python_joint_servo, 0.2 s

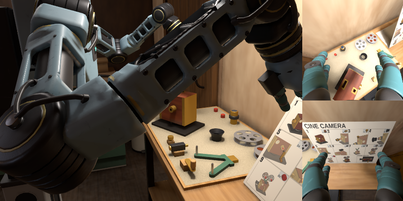R joints -17 57 41 122 64 -82 98, 465 -463 308, 64 0 -77, 0 -100 0, 112, tips 19 -66 131, 19 66 131, -19 66 131, -19 -66 131. L joints 42 44 -32 123 54 -86 112, 525 137 310, 55 -32 -77, -50 -86 0, 112, tips 19 66 131, 19 -66 131, -19 -66 131, -19 66 131. Torso joints 826. Base. Camera 121 -759 456, 21 93 -31, 97 -23 -5
right.servo_j([-0.296, 0.988, 0.708, 2.130, 1.115, -1.435, 1.712])
right.gripper.move(0.112)
right.move_thumb(0.019, -0.066, 0.131)
right.move_index(0.019, 0.066, 0.131)
right.move_middle(-0.019, 0.066, 0.131)
right.move_ring(-0.019, -0.066, 0.131)
left.servo_j([0.732, 0.768, -0.557, 2.151, 0.939, -1.496, 1.947])
left.gripper.move(0.112)
left.move_thumb(0.019, 0.066, 0.131)
left.move_index(0.019, -0.066, 0.131)
left.move_middle(-0.019, -0.066, 0.131)
left.move_ring(-0.019, 0.066, 0.131)
torso.move(0.826)
base.move(0.000, 0.000, 0.000)

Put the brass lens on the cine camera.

right.servo_j([-0.294, 0.990, 0.702, 2.121, 1.115, -1.430, 1.708])
left.servo_j([0.737, 0.761, -0.563, 2.143, 0.935, -1.497, 1.946])
base.move(-0.001, 0.001, -0.001)
